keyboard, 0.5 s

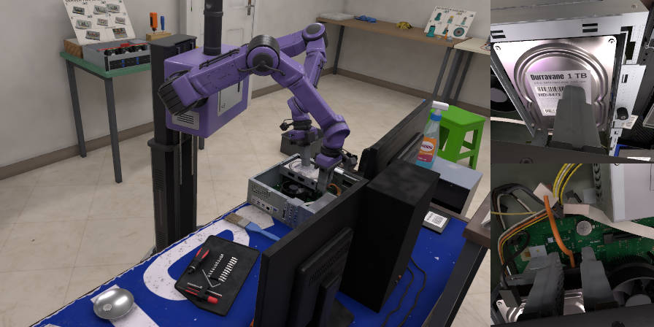R 318 702 1135, 0 100 0, -66 0 -75, 22. L 267 676 1240, 19 94 -29, 85 -1 53, 0. Base. Camera 1532, 3 49 87, 100 -7 0

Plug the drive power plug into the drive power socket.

R> a4 w3 x22
